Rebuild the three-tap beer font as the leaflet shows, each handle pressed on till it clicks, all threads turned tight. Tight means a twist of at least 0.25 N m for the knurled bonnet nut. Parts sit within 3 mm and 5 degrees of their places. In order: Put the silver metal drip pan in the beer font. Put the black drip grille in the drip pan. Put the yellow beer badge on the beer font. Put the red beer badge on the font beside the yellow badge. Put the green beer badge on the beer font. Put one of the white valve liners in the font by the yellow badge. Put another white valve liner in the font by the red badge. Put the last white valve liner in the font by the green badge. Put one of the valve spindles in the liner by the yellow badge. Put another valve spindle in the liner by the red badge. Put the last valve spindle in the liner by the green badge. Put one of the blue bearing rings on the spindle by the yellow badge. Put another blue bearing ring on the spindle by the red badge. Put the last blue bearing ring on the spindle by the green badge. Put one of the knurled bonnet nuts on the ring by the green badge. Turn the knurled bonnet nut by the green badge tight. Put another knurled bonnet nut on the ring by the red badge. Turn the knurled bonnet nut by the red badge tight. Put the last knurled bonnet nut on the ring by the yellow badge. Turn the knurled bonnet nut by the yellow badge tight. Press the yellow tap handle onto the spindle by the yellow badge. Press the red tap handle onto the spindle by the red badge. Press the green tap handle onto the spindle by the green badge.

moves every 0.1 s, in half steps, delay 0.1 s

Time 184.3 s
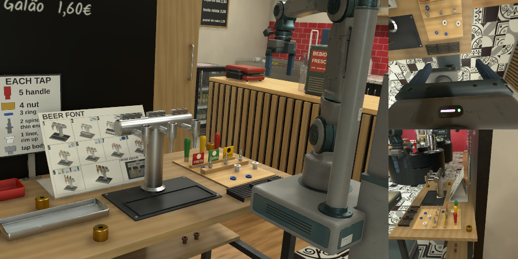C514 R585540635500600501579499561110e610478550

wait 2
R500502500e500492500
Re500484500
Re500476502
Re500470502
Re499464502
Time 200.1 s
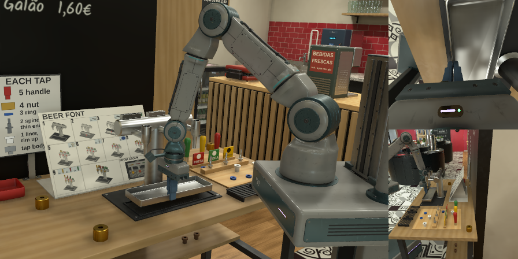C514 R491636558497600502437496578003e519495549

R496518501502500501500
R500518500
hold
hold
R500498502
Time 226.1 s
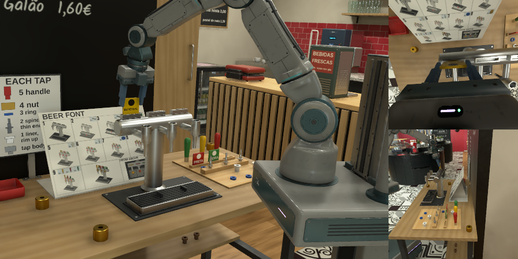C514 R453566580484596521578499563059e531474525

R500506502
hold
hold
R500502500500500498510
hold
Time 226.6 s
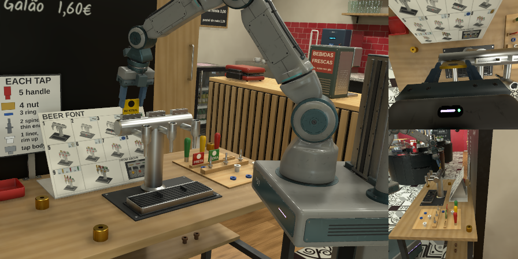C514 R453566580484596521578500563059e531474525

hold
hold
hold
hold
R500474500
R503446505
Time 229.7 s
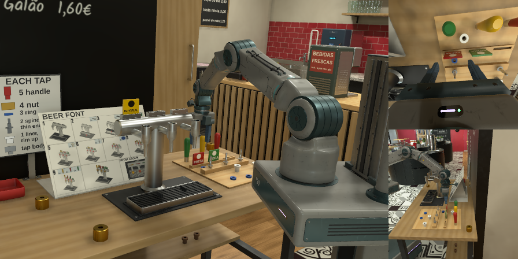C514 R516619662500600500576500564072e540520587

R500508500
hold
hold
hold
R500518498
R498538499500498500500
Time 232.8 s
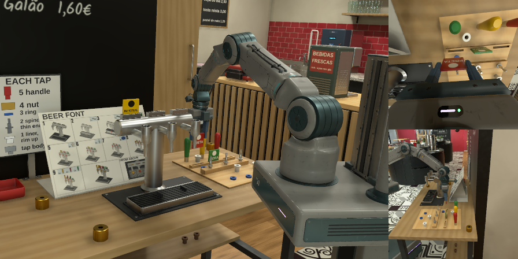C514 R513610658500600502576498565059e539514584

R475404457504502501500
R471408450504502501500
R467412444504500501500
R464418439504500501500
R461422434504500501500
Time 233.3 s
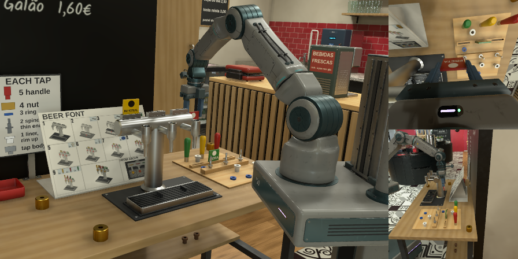C514 R505585646499600508577496564059e539494569

R460426430504500501500
R459430428504502501500
R456436424504502501500
R453440421504500501500
R453446419504500501500
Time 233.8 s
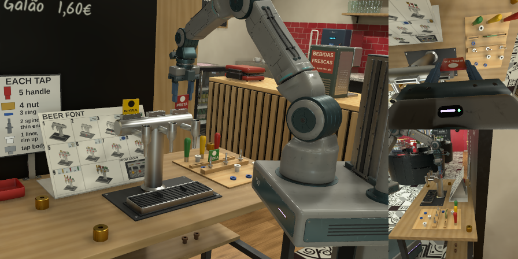C514 R494566626497599512577494563059e539479551

R452452417
R451460413502500500500
R449470412502500500500
R451488413
R456506422
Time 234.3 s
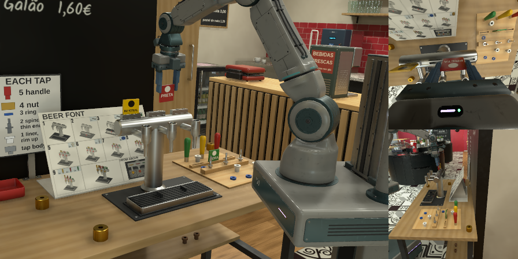C514 R480556603497599515577493563059e540472535

R470524448500500500500
R485530473
R496520491
R498506499
hold
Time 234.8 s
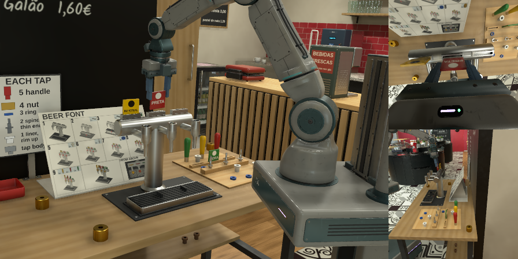C514 R474561594497599515577493563059e538471530

R500500500
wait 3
R498502500
R497506503
R497510503502502501500
R497508503
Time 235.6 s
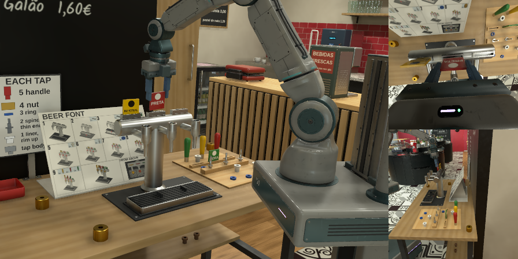C514 R474562594497599515578493563059e537472531

R500506500
R502506500
R501504498
R500502498493500498500
R498502500487500497500
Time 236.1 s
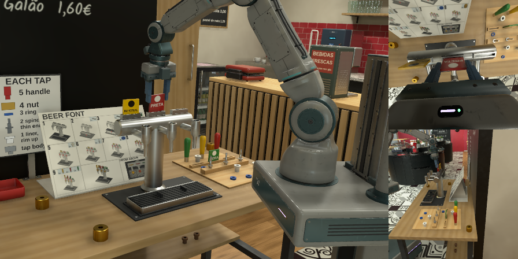C514 R474563594496599516578493562059e537472531

R497506503483500496500
R499506504483500496500
R499506504484500496500
R499508504
R500508502496500499500
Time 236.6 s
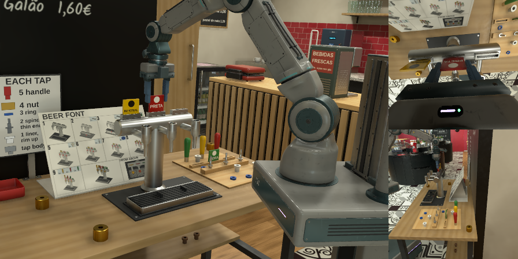C514 R473565595500600502578499563059e534476537

R502508501
R500510502
hold
R500502500
hold
hold
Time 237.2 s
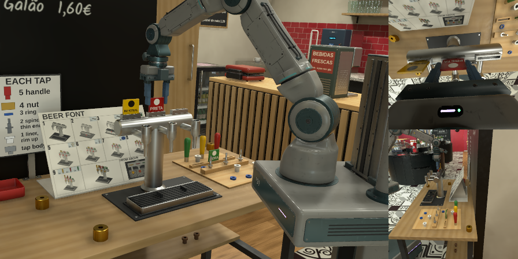C514 R473566596500600501578500563059e533477538

R500502500502502500510
hold
R500502500500500500500
hold
hold
R500500500
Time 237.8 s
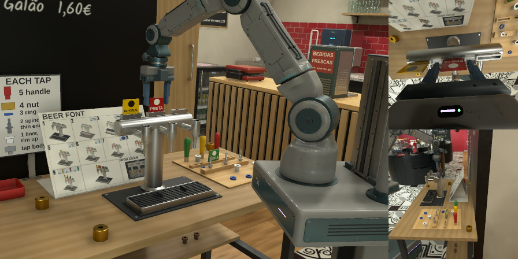C514 R473567596500600501578500562069e533477538

hold
hold
R500474500
R503446503
R516430523
R532434544500500500503
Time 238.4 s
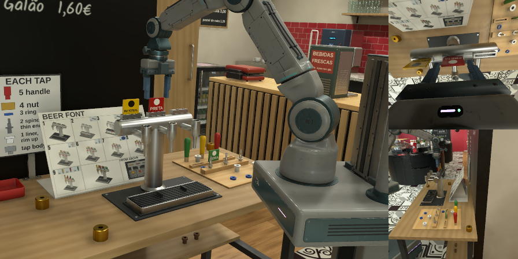C514 R474559596500600501578500562069e534476537

R546462567
R555498581
R559526586
R559538586500498500500
R557546580
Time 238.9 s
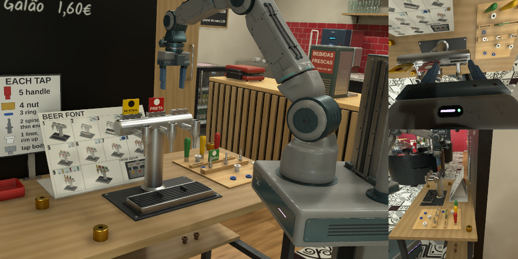C514 R487556616500600501578500562072e538477545

R555552579
R552556578
R552558578500498500500
R553560573
R552562574
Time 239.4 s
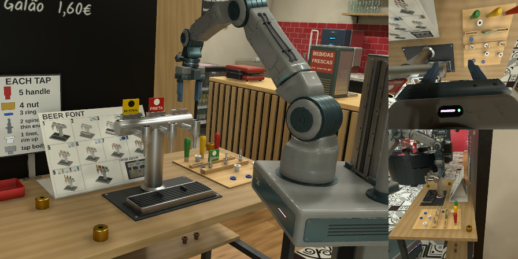C514 R503570636500600500577500564072e539485559

R549564572
R549566570
R548568568
R548570568
R548572566500498500500
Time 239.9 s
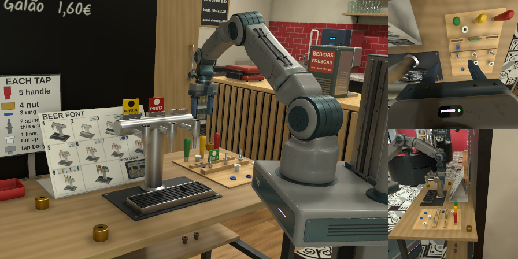C514 R516588655500600500577500564072e542499575

R545574565
R542578562
R542580560
R538580552
R531576542
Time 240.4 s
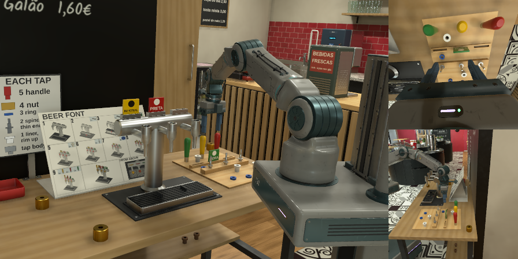C514 R528609672501600500576500565072e547520590

R519562526
R510544514
R503522505
hold
hold
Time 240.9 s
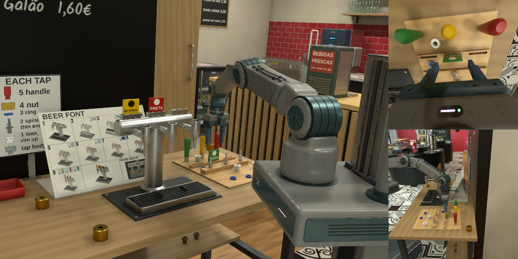C514 R532621677501600500576500565072e551535596

hold
hold
R501518498
R501536496
R501546496502498500500
R501546496
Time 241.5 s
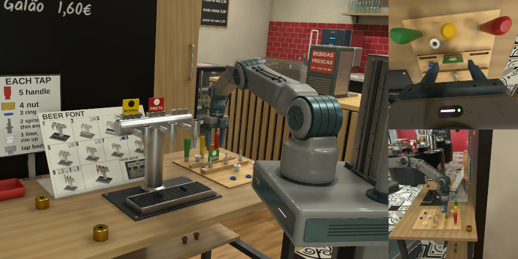C514 R532625677501600500576500565072e550537596

R501540496
R501530498
R500516500
hold
hold
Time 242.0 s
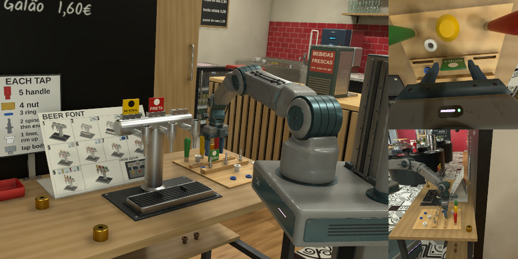C514 R532634676501600501576499565072e550541597

R500500500500500500460
R500500500500500500460
R502500500500500500460
R502500500500500500490
R500500500500500500490
R500500500500500500490
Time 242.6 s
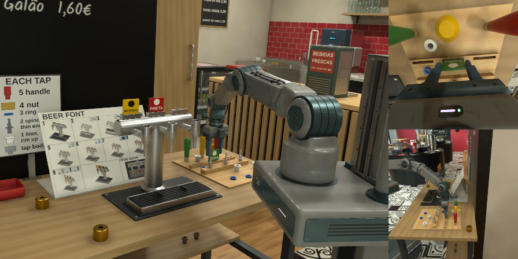C514 R532634676501600501576499565059e550541597

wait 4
R500476498
R497448495
R489420482
R482408469502500500500
R475404459502500501500
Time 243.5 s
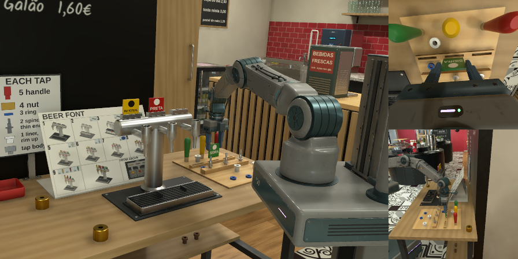C514 R532625674501600501576499565059e549532595

R471408452502502501500
R471410450504502501500
R468412448
R467414442504500501500
R467418442504500501500
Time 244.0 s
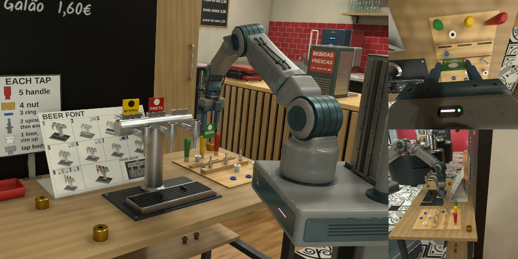C514 R524600662499600505576497565059e545505582

R466418440504502501500
R466420438504502501500
R464420437504500501500
R464422437504500501500
R463426435504502501500
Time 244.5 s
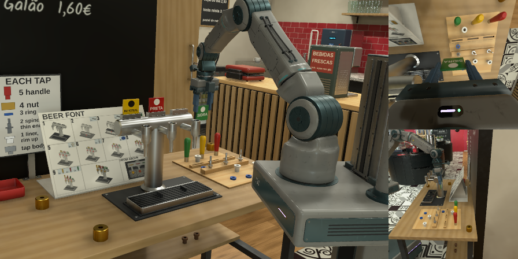C514 R514578646498599510577495564059e544486564

R463428433504502501500
R460430430504500501500
R459434428504500499500
R456442424502500500500
R455454421502500500500
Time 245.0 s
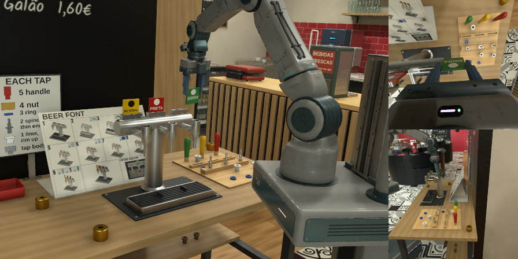C514 R504559628497599515578493563059e545473546

R458486424
R465518435
R478536462
R490536484
R497522497
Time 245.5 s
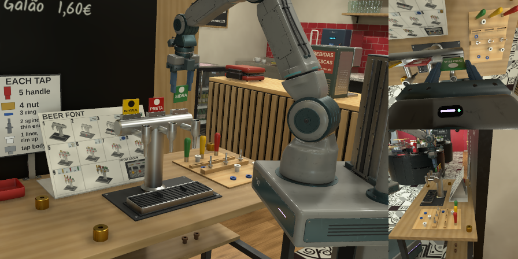C514 R494557611497599516578492563059e545469536

hold
R500500500
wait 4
R500502500
R502508500
R502510500
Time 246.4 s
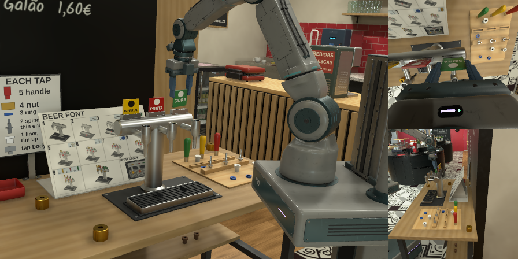C514 R493560610497599516578492563059e544470536

R502508500
R500508498
R500506498
R501502496
R500502498494500500500
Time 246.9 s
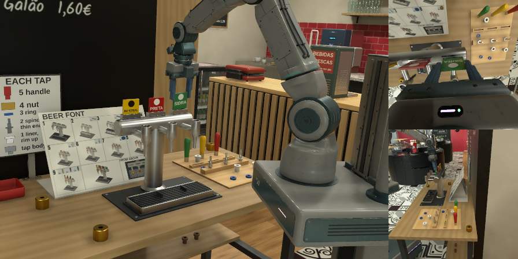C514 R493563610497599516578492563059e544470536

R498504500485502498500
R499506502483500496500
R499506504484500496500
R499504504484500496500
R501508504
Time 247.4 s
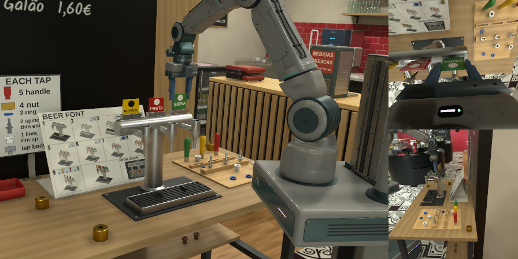C514 R493564611499600506578497563059e542473541

R501510504496500499500
R502508501
R500508502
R500508502
hold
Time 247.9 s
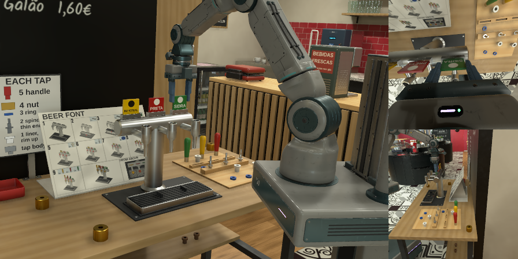C514 R493566611500600501578499563059e540475544

hold
R500500500
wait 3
R500500500500500500510
hold
hold
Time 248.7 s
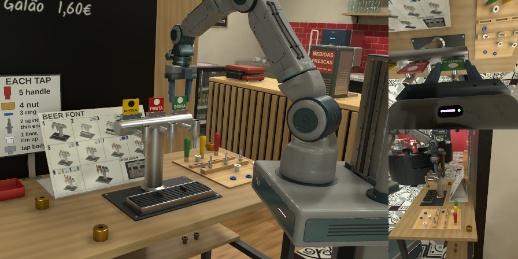C514 R493566611500600501578499563067e540475544

hold
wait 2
R500478500
R503454505
R514446532502500501500
R525456560505498503475
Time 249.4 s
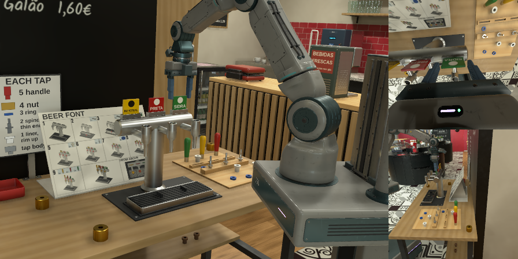C514 R493561612500600501578499563069e541474543

R531486581508494506500
R533516591511492510500
R533536591511492512500
R531546589512492514500
R530554585514492513500
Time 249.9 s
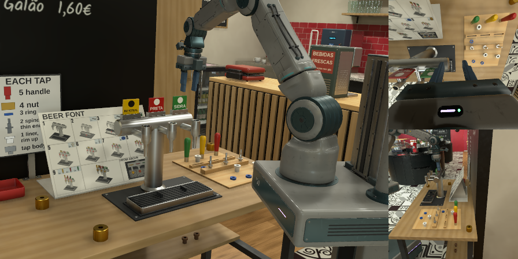C514 R501560632494599508575499567044e544477552

R529560581516492513500
R525566576514490515500
R525570574514490515500
R524574570514492515500
R522576563514492515500
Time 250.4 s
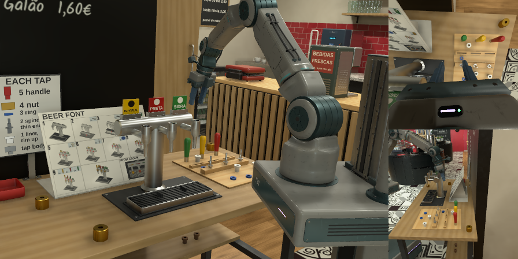C514 R509576654481596519569500573044e548486567

R521580559515490517500
R518584555512490516500
R515588550510492514500
R511592543510494514500
R511596534509494512500
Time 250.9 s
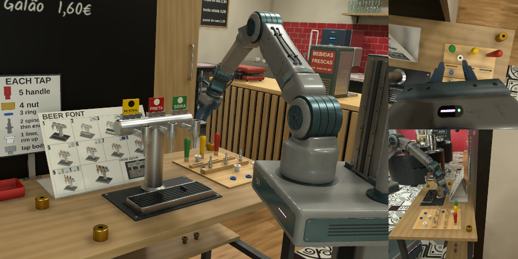C514 R515598669467590527562500578044e558499583

R509596529508496508500
R507594519503498505500
R503586512
R501566506
R500544502
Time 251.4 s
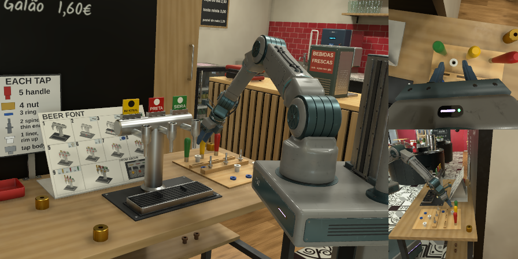C514 R517623676460587529559500580044e565518595

R500520498
R500506498
hold
hold
hold
R492520502502500500500
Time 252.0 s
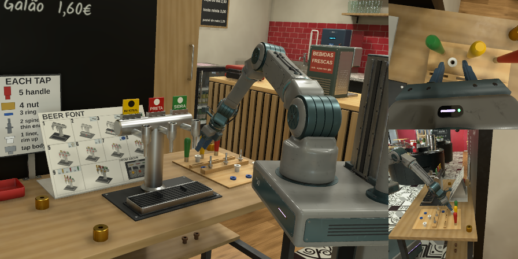C514 R517629676460587530559500580044e565522596

R485538506
R481544507
R485534508
R493518504
hold
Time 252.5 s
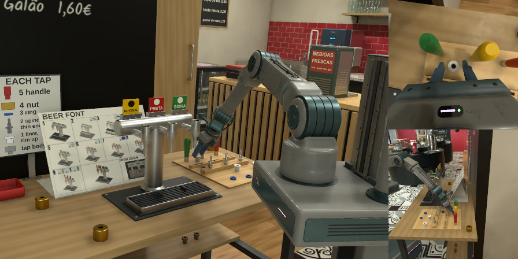C514 R514637678460587530559499580044e563530598

hold
R500500500500500498460
R500500500500500498460
R498500500500500500465
R500500500
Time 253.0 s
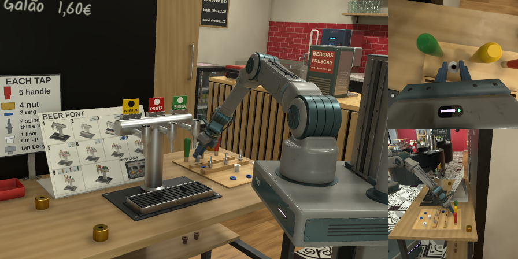C514 R514638678461587530559499581027e562530598

hold
hold
R510476489
R519452477
R528426462500502500500
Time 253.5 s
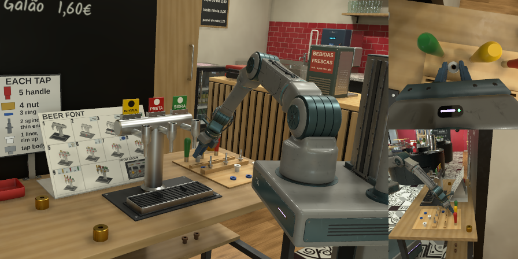C514 R514637677461587530559499580027e563528598

R530414449
R529406443500502500500
R524408440500504500500
R517410436498504500500
R512410433498506499500
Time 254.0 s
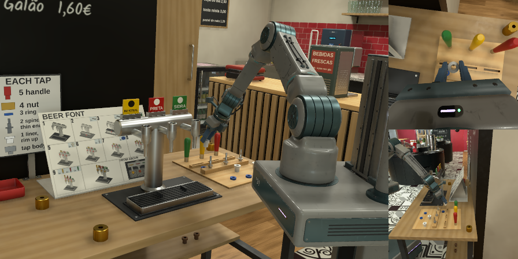C514 R522614664461586532562498579027e571502588

R507410428498506499500
R500414426500506500500
R494418425500506500500
R489418422498506500500
R482422420498506500500
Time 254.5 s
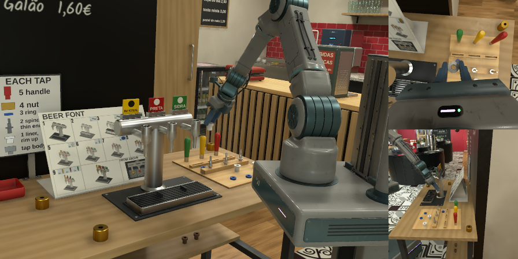C514 R523591645463586534566498575027e571479568

R477426417498506499500
R471430417500506498500
R464434416500506500500
R460438415498506500500
R458444414498506499500
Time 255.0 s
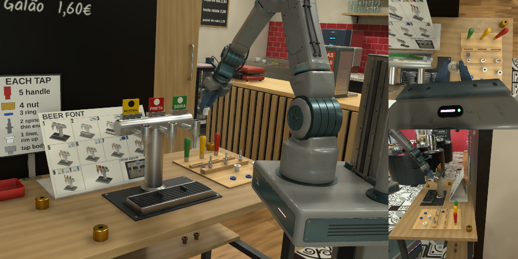C514 R515571623465586536571499571027e567465542

R451448413500506498500
R447452414500506500500
R445460413500508500500
R441466414500508500500
R435472413500506500500
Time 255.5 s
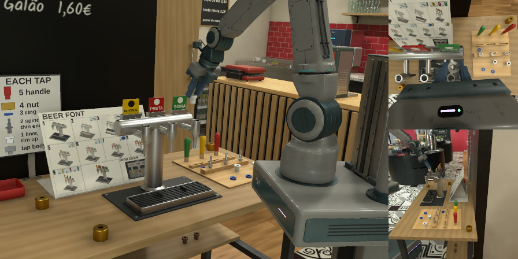C514 R502558600467586538575499567027e568459522

R433478414500506500500
R431488414500506500500
R427498415500506500500
R426512420
R427528423
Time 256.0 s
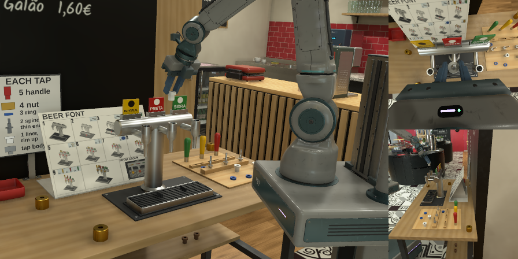C514 R483553577469586540578499563027e567459515

R439548437
R452562450
R472560472
R489546488
R497524497
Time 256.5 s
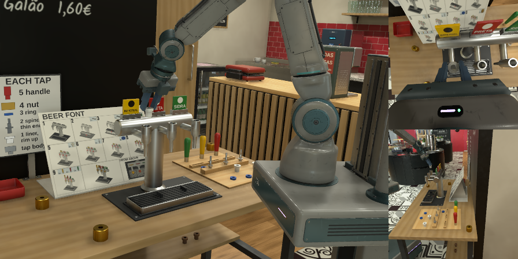C514 R468566562470586540578499562027e552462515

R500508498
hold
hold
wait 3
R500502500
R498506500
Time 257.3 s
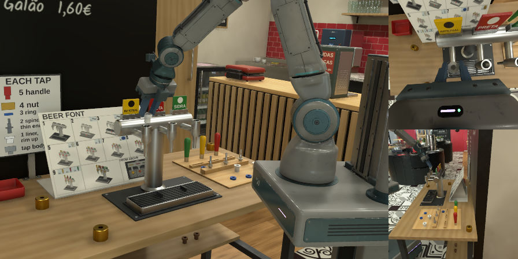C514 R468569562469586540578499562027e550463515

R498510500
R498512500
R500512500
R500512502
R499512502500500502500
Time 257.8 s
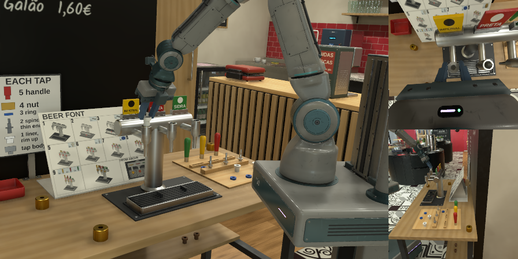C514 R468571562469586540578499562027e548464515

R499514502
R499518502
R499516502
R500510500
R500512502
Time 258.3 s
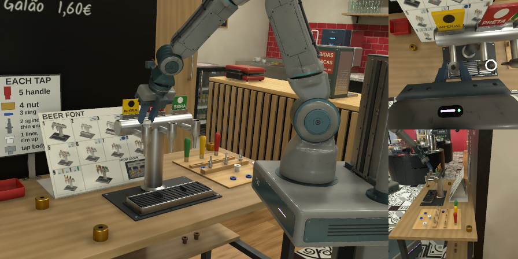C514 R468574562468586540578500563027e546464514

R500516502
R500514502
R499508502
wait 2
R498500500
hold
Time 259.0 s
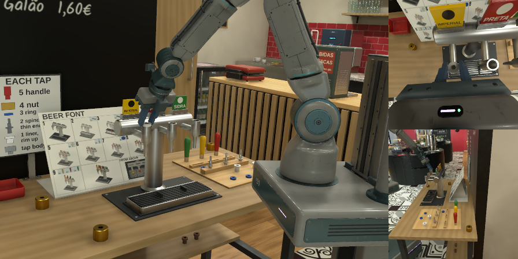C514 R468576562468586540578500563027e545465514

hold
hold
R500500500
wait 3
R500500500500500500511
hold
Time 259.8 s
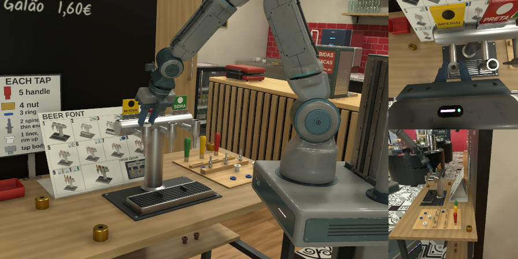C514 R468576562469586540578500563027e545465514

hold
hold
R507482511
R518464524
R540452546498500499500
